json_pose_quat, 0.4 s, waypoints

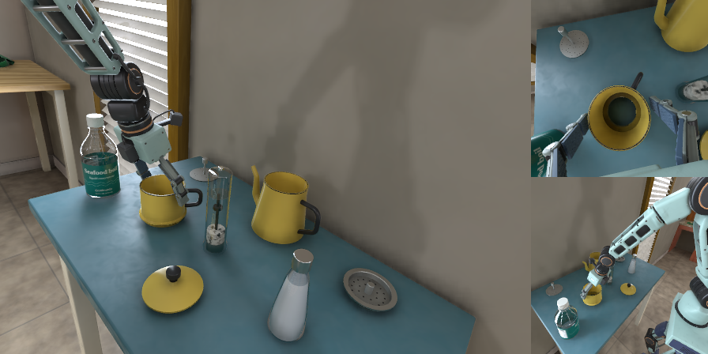R 531 121 76, 34 -2 -94, -5 -100 0, 118. Base. Camera 97 -380 468, 79 42 -45, 53 -84 14
{"arm": {"position": [0.531, 0.121, 0.076], "rotation": [0.006, 0.984, -0.027, 0.173], "gripper": 0.118}, "base": [0.000, 0.000, 0.000]}

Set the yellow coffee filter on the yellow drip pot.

{"arm": {"position": [0.531, 0.121, 0.069], "rotation": [0.006, 0.984, -0.027, 0.174], "gripper": 0.078}}
